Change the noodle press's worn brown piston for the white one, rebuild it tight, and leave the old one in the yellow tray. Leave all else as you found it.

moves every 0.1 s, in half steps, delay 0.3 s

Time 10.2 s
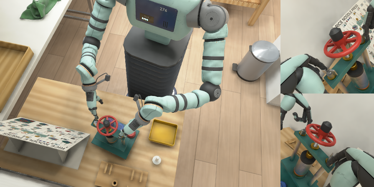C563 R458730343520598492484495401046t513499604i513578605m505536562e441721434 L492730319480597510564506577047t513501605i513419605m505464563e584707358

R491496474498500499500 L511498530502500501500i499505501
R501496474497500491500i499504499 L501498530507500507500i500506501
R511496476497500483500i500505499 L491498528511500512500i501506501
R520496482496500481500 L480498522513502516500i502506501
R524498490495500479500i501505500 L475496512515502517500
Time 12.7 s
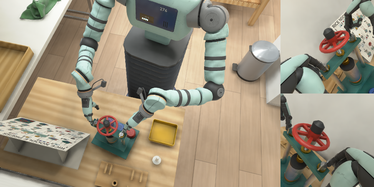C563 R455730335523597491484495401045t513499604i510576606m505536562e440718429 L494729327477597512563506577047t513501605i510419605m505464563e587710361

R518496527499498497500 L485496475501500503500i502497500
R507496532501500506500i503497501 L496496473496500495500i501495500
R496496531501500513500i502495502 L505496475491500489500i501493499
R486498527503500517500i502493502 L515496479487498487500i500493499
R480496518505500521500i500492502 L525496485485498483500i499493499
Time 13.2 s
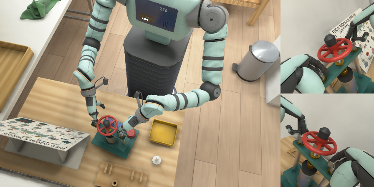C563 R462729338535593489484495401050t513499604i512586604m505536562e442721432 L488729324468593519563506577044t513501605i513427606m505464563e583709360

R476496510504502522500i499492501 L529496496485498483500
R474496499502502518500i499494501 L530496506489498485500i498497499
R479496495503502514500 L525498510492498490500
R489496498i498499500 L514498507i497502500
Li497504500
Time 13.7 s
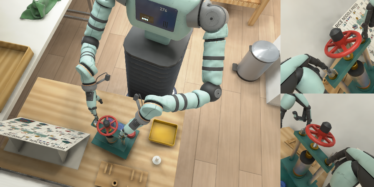C563 R458729343520598492484495401046t513499605i515580606m505536562e439721434 L492729319481598509564506577048t513501605i515417605m505464563e583706357

Ri497502499 Li497506501
Ri497504499 Li498506501
Li499506501
R499498497i498505499 L503496507i500506501
R495498487i499505499 L508496517
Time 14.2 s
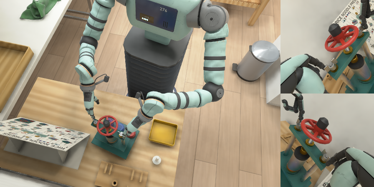C563 R455729342514599493484495401044t513499604i514575606m505536562e438720433 L496729320485599505563505577049t513501605i512416604m505464563e585706358

R491496477498500499500i500506499 L508498527502500501500i501505501
R499496473498500492500 L501498530505500506500i501505501
R506496473497498486500 L492498529509502511500i502506501
R515498479495498482500i501506499 L484498523513502516500
R522498489496500481500 L478498514513502516500
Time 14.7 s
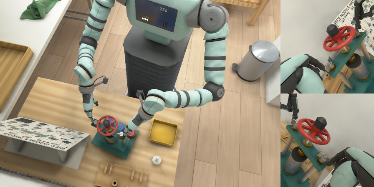C563 R453729338515599492484495401045t513499604i512577606m505536562e438718430 L496729323484599506563505577047t513501605i511419605m505464563e587708359

R528498498496500481500 L473496504511502515500
R527498506495498482500i502503499 L473496494510502514500i502499500
R525498517496498488500e515516513 L477498484506500509500i502497500
R519496525i503499501 L484498477i501495500
R510496531501500503500i503497501 L496496473498500496500i501494500
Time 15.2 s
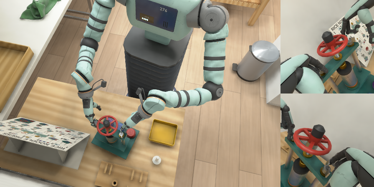C563 R459729334531594490483495402048t513499604i511583604m505536562e441719430 L491729327471594517564505577044t513501605i512426606m505464563e585710361

R500496532503500509500i502494502 L504496473492500490500i500494499
R491498528504500515500i501492502 L513496477487498487500i499494499
R483496522504500519500i500492502 L523496484487498484500i498494499
R477496513504500522500i499492502 L529496493485498483500i498495499
R474496502504502519500i499493501 L531496504487498484500
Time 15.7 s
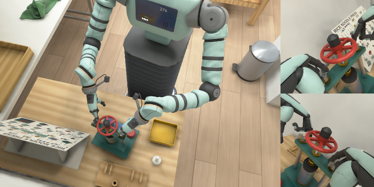C563 R461729341531595490484495401049t513499605i515586604m505536562e441722434 L489729320473595516564505577045t513501605i515423606m505464563e582707358

R474496492501502516500 L528498516492498490500i498500499
R480496484500500510500i498498500 L520498524496500495500i497503500
R487496477502500501500i498501499 L511496530500500500500
R495498472499500494500i497504499 L503496531505500506500i499506501
R505498475497500486500i497506499 L492498529511500512500i500507501
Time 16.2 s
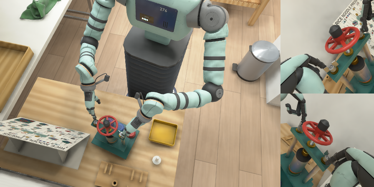C563 R455729342515599492484494401044t513499604i515575606m505536562e439720433 L495729320484599506563506577050t513501605i514414604m505464563e585706357

R515498479496500481500i497508499 L484498523513502516500i501508502
R522498486496500481500i499508499 L475498515513502516500i502508502
R528498495496500481500i501507499 L472496505513502516500
R530496506495498482500i502506499 L473496494511502512500i503502501
R526498515497498486500 L478498483506502509500i503499500
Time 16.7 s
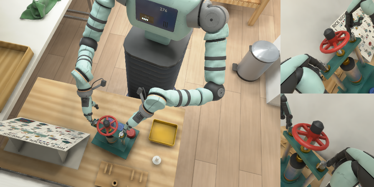C563 R456729335524597491484495401045t513499604i510576606m505536562e440718428 L494729327476596513563505577046t513501605i510420605m505464563e587710361

R518498520i503501500 L484498477501500503500i502497500
R510496521i503498501 L494498474498500496500i501495499
R505496518i503496501 L505496475492500490500i500495499
R500498510499500502500i501496501 L515496479487498487500i499497499
R498498496500500500500i500497501 L518494488487498487500
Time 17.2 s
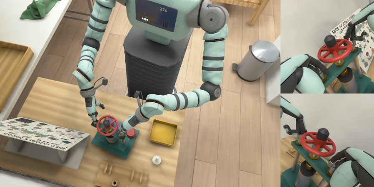C563 R461729336535593489484495401049t513499604i511585604m505536562e442720431 L488729324469593519563506577044t513501605i513425606m505464563e583709360

R495498487 L518496495489500488500
R490496483501500503500i499499500 L514496500491500492500
R487496487499500504500 L509496504
R492496494 L499498504502500501500
L493498503504500505500
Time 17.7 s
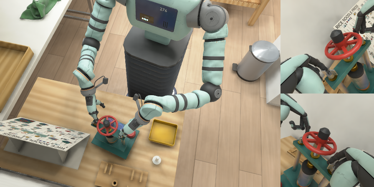C563 R461729336535593490484495401047t513499604i513580606m505536562e441720430 L492729319480597510564506577047t513501605i513420605m505464563e583706357

L493496503504500505500
hold
hold
R497498493504500508500t500501500i500498500 L494498498499500494500t500499500i500503500
R494498484506498516500t500505500i500495500 L486498493498500492500t500495500i500507500
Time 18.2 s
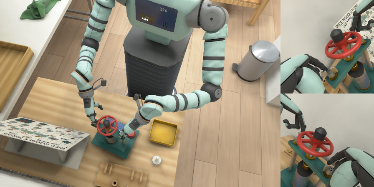C563 R459729335534594489484495401047t513499604i513580605m505536562e441719430 L491729319478597511564506577047t513501605i513420605m505464563e583706357

R492498483506498519500i500495500 L482498490497500491500
R492498483508498517500t500505500i500495500 L484498491497500491500t500496500i500507500
R492496483508496517500t500504500i500495500 L484496491497500491500t500496500i500506500
R493496485506496516500t500504500i500494500 L486498493497498491500t500496500i500506500
R496496492504500512500t500504500i500495500 L491496496i500506500
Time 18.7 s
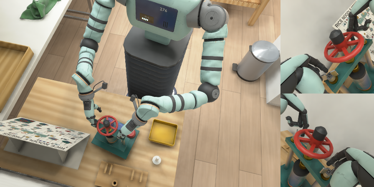C563 R458729331523597494485497401040t513503604i513575605m505536562e440715424 L488729317484598510564503577040t513497605i513427605m505464563e578704355

R498496499501500506500t500504500i500495500 L497496501t500497500i500505500
R502496501500500500500t500504500i500495500 Lt500496500i500505500
Rt500504500i500495500 Lt500496500i500504500
Rt500504500i500495500 Lt500496500i500504500
R501498503t500504500i500495500 Lt500495500i500504500
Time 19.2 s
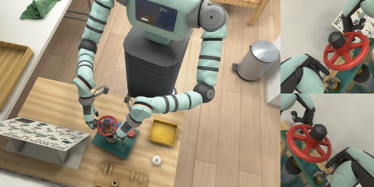C563 R456729329513599498488500401031t513508604i513568605m505536562e440712420 L486729315489599508563500578031t513493605i513435605m505464563e574702354

Rt500504500i500495500 Lt500495500i500504500
Rt500504500i500495500 Lt500495500i500504500
Rt500504500i500495500 Lt500495500i500504500
Rt500504500i500495500 Lt500495500i500504500
Rt500504500i500495500 Lt500495500i500504500
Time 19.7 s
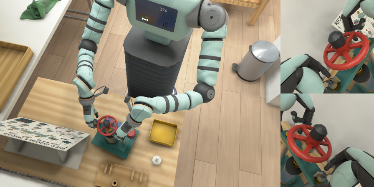C563 R456729329514599498487500401022t513514604i513560605m505536562e440712420 L486729315489599508563501577022t513487605i513441605m505464563e574702354

Rt499505500i500495500 Lt500495500i500504500
Rt499505500i500495500 Lt499495500i500504500
Rt500505500i500500499 Lt500495500i500499500
Rt500505500 Lt500495500
Rt500505500i500501500 Lt500495500
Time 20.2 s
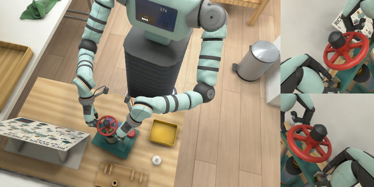C563 R456729329514599498487500401013t513519605i513554606m505536562e440712420 L486729315489599508563501577012t513480605i513446605m505464563e574702354

Rt500505500i500501500 Lt500495500
Rt500501500
Rt501503499i501495499m500500499 Lt500496499i500505499m500500499
Rt500507498i501491498m500500497 Lt500493498i501509498m500500498
Rt501510497i502489497 Lt501490496i502511497m500500497
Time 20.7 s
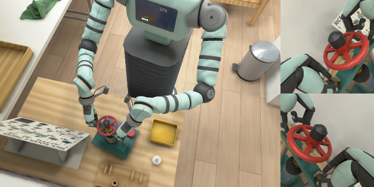C563 R456729329514599498487500401007t513526605i513555605m505536563e440712420 L486729315489599508563501577006t513473605i513445605m505464563e574702354

Rm500500497 Lm500500497
R501494503t501511497i501490497m500500497 L501494503t501488496i501511497m500500497
R501490503 L501490503m500500497
R502484501m500500497 L501486503t501489497
R502482501t502510497 L501482503m500500497
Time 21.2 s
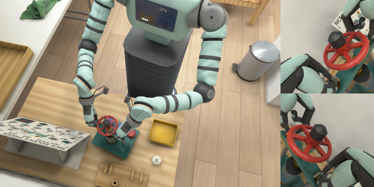C563 R456729329514599498487500401005t513527604i514553605m505537560e440712420 L486729315489599508563501577004t513472604i514447605m505463560e574702354

R501482503 L501482503
R501482503m500500498 L502482501
R501486503 Lm500500498
L501494503
Rm500501498 L501496503
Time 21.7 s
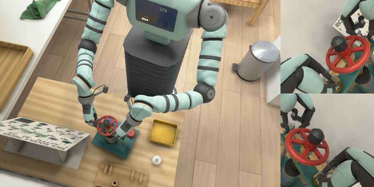C563 R456726329514599498487500401005t513527604i513553605m505537556e440711419 L486726315489599508563501577004t513472604i513447605m505463555e574700353

Lm500499499
R498498503 L505494503
R481496514500502500500 L523490506
R461498524500506500500 L543488512500498500500
R450514541500510500500 L561506525501496498500
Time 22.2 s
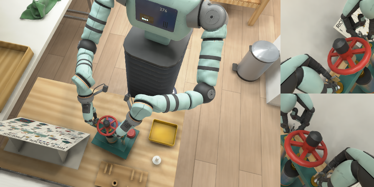C563 R456725329514599498487500401005t513527604i513553605m505538553e440711419 L486725315489599508563501577004t513472604i513447605m505463553e574700353

R450536555500514500500 L569528537501494498500
R466560557500518500500 L562550547500492500500
R483578554500522500500 L552566552500490500500
R496588545500522500500 L543574554501490498500
R500594539500524500500 L537578552501490498500
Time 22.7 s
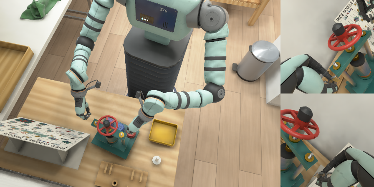C563 R444733340514599497476500403005t513527604i513553605m505538553e435717432 L501730323488599508560501580005t513472604i513447605m505462553e589707358

R502596533499524502500 L528582551500490500500
R504596529499522502500 L522582554500490500500
R505598525500522500500 L519582554500490500500
R503596521500522500500 L514584553500490500500
R502590518500518500500 L511586551500490500500
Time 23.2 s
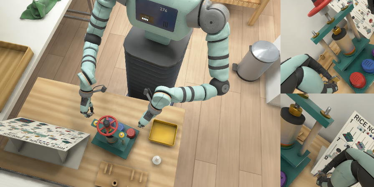C563 R443757349513599494457500409005t513527604i513553605m505538553e441726445 L510750335488599507552500585005t513472604i513447605m505462553e598716370

R501580513500514500500 L506586548500490500500
R502560508500510500500 L503580541500492500500
R501542506499506502500 L500572532500494500500
R501526503 L500556522
R501514503500502500500 L500540510500498500500
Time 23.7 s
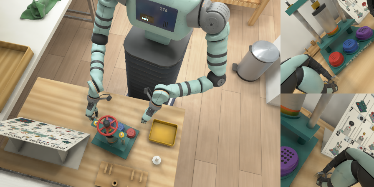C563 R444782353512599492443500418005t513527604i513553605m505538553e449730450 L512774349487599506544500590005t513472604i513447605m505462553e600726387

L501524506
L501512503
L501504503t500489497
hold
hold
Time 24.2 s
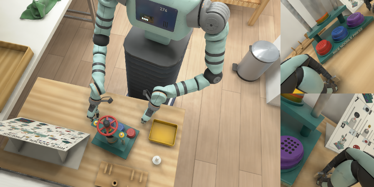C563 R444788354511599492441500419005t513527604i513553605m505538553e451731450 L512787353487599506542500591005t513472604i513447605m505462553e598729393

hold
hold
hold
L500496500e500496493
hold
R500498500
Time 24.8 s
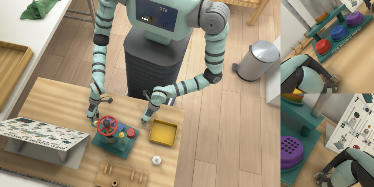C563 R444788354511599492441500419005t513527604i513553605m505538553e451731450 L512788353487599506542500591005t512472605i513447605m505462553e598729393

L502498501
hold
Rt500508498i501492498 Lt501492498i502509498
Rt500503499i500497499 Lt500497499i500503499
Rt500499500i500501500 Lt500501500i500499500
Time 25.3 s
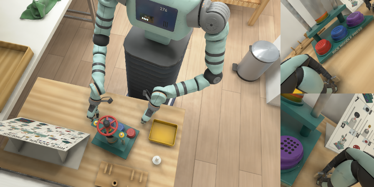C563 R444788353511599492441500419005t513527604i513553605m505538553e451730449 L512787352487599506542500591005t512472605i513447605m505462553e598729392

Rt500499500i500501500 Lt500501500i500499500
Rt500498500i500502500 Lt500502500i500498500
Rt500498500i500502500 Lt500502500i500498500
Rt500493500i500505500m500500501 Lt500507500i500494500m500500501
Rt500488500i500511500m500499505 Lt501511500i500490500m500501505
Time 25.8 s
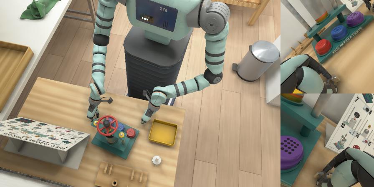C563 R444788353511599492441500419008t513526605i513554605m505538553e451730449 L512787352487599506542500591007t512474605i513445606m505462553e598729392

Rt500485500i500515500m500498506 Lt501515500i500486500m500500505
Ri500510500m500499506 Lt501512500m500500505
Ri500505500m500500505 Lm500500505
hold
Ri500501500
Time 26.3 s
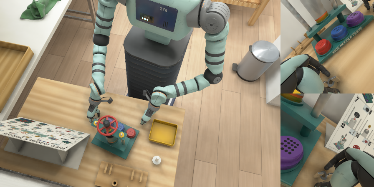C563 R444788353511599492441500419023t512515605i513565605m505536557e451730449 L512788352487599506542500591023t513484605i513435606m505463557e598729392

Rm500500501
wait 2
R501492503 L502494501
R501474503 L502476501
R502452501500498500500 L498456499
R503426499498492499500 L497436486499504502500
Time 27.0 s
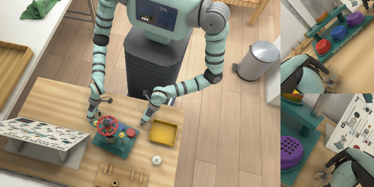C563 R444787354511599492441500419033t512508605i513571605m505536562e451730450 L512787352487599506542500591033t513492605i513429606m505463562e598728392

R502406497498484496500e473492504 L494422469501510503500e511480456
R502396494498478496500e462486496 L493416454502514504500e509470438
R504394491498472496500 L491416446504516505500e507462432
R505392493497470493500 L491416446504518505500e507456430
R503390495497468493500 L493414447504520505500
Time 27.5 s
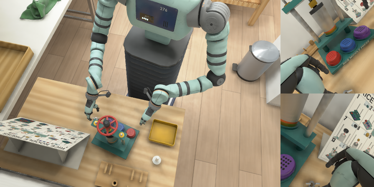C563 R444770353513599492448500415033t512508605i513571605m505536562e448730451 L511772348486599507546500589033t513492605i513429606m505463562e600726388

R503390495497466493500 L495412448504522508500
R505390493498468492500 L493412449504520508500
R505392493500472493500 L493414449504518505500
R503398495500474493500 L494418452505516503500
R501412496499480494500 L497432462503510502500
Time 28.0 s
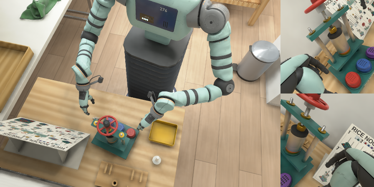C563 R446738351522597495477500403033t512508605i513571605m505536562e434722444 L509747331482597514563500578033t513492605i513429606m505463562e602711366

R502434497499488497500 L498448472501506503500
R503462499 L500470486501504503500
hold
L501498503
R501496503
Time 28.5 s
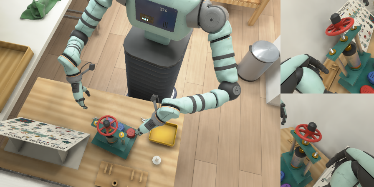C563 R446719349525597498492500400033t512508605i513571605m505536562e427714437 L508732321481597518570500572033t513492605i513429606m505463562e601701357

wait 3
L501498503
hold
hold
Rt500499500i500501500m500500501 L501498503
Rt500495501i502506501m499501510
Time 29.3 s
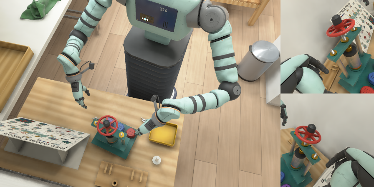C563 R446718349525597498492500400033t512508605i513571605m505536562e426713436 L508732321481597518570500571033t513492605i513429606m505463562e601700356

Rt500489501i504511501m499513530
Rt500485499i505515499m499532539
Rt501487498i506512498m501549531
Rm501537515
Rt500496499m501525502
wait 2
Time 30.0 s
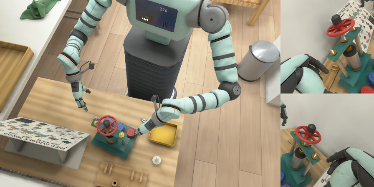C563 R446718349525597498492500400069t512494604i518586605m504565603e426713436 L508732321481597518570500571033t513492605i513429606m505463562e601700357

Lt500501500i500499500m500500501
Lt500505500i502495500m499500510
Lt500511500i504489500m499490528
Lt500516499i505487500m499465540
Lt500514498i505488499m501454532
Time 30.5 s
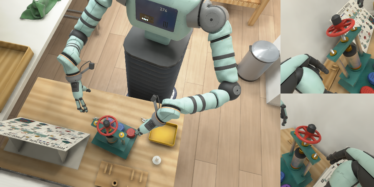C563 R446718349525597498492500400081t513490603i520589604m505589605e426713436 L508732321481597518570500571033t513492605i513429606m505463562e601700357

Li504493498m501458514
Lm501475502
hold
hold
hold
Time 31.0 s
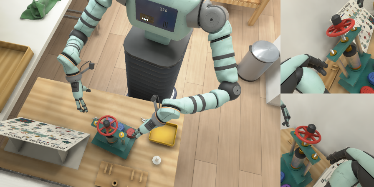C563 R446718349525597498492500400081t513490603i520589604m505589605e426713436 L508732321481597518570500571079t513509604i519412605m505421606e601700357

hold
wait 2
R510490485502506508500t500502501i500498501m500497500
R520480468502512518500t500504501i500495501m500495500
R526472455502516526500t500505501m500495500
R532470447504518527500t500505501i500495500m500495500
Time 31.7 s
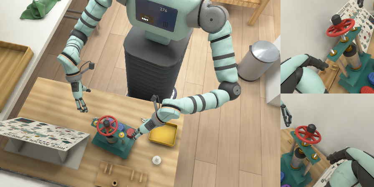C563 R447717348523597498491500400081t513490603i520589604m505589605e426712434 L508732322481597518570500571081t513510603i520414605m505410606e601700357

R545474441505516525500i500495500m500495500
R559482439503512517500t500503500i500495500m500495500
R568490440500506510500t500503500i500495500m500495500
R571496446i500495500m500495500
R561504457t500502499i500495500m500495500
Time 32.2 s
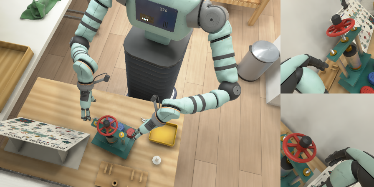C563 R455712334503600500477501403073t513496605i520580605m505581605e432705419 L508732321481597518570500571081t513510603i520414605m505410606e601700357

R546510468t500503500i500495500m500495500
R525512485t500504500i500495500m500495500e506486487
R507514497t500504500i500495500m500495500e489490498
R499508502t500504500i500495500m500495500e490494500
Rt500504500i500495500m500495500
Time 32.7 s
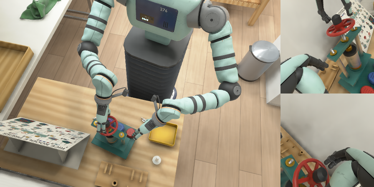C563 R471713322500600500476500403060t513500605i520573605m505574605e444699405 L508732321481597518570500571081t513510603i520414605m505410606e601700357

Rt500504500i500495500m500495500
Rt500504500i500495500m500495500
Rt500504500i500495500m500495500
Rt500504500i500495500m500495500
Rt500504500i500495500m500495500
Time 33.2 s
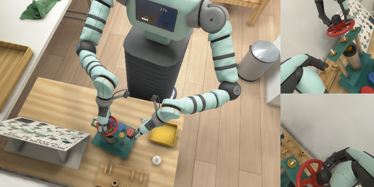C563 R471715321500600500476500403047t513506605i520565605m505566605e443698405 L508732321481597518570500571081t513510603i520414605m505410606e601700357

Rt500504500i500495500m500495500
Rt500505500i500495500m500495500
Rt500505500i500495500m500495500
Rt500506500i500495500m500495500
Rt500506500i500494500m500495500
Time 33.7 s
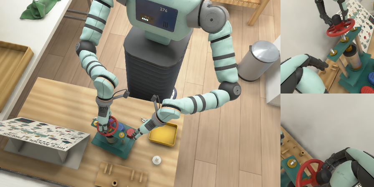C563 R471715321500600500476500403032t513513605i520557605m505558605e443698405 L508732321481597518570500571081t513510603i520414605m505410606e601700357

Rt500506500i500499500m500499500
R499498504t500502499i500498499m500499499
Rt500510498i499494498m500495498
Rt501517495i498490496m500490496
Rt502522494i498488496m500489495
hold
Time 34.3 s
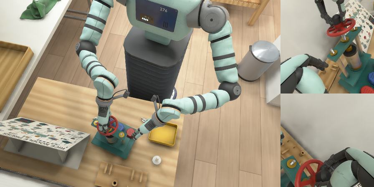C563 R471715321500600500476500403023t513518605i520553606m505554605e443698405 L508732321481596518570500571081t513510603i520413605m505410606e601700357

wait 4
R499492504
R499488504
R501484503
R501482503
R499480504
R499480504
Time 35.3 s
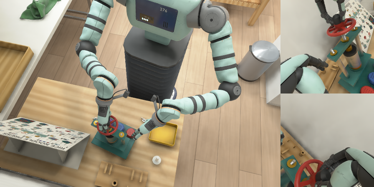C563 R471715321500600500476500403020t513520605i521552605m505553605e443698405 L508732321481596518570500571081t513510603i520413605m505410606e601700357

R499480504
R501484503
hold
hold
hold
